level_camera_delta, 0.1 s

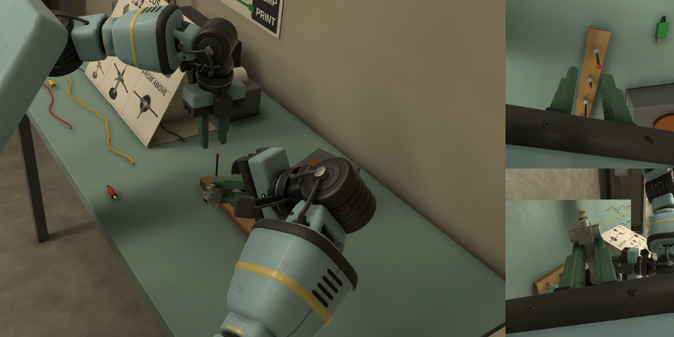R -1 519 675, -65 47 60, -34 -88 32, 12. L -30 640 997, 2 100 -1, 86 -1 50, 30. Base. Camera 779, 4 58 82, 100 -8 0

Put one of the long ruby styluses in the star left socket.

R500500500500500500488 L499516514502477501500 B500500500
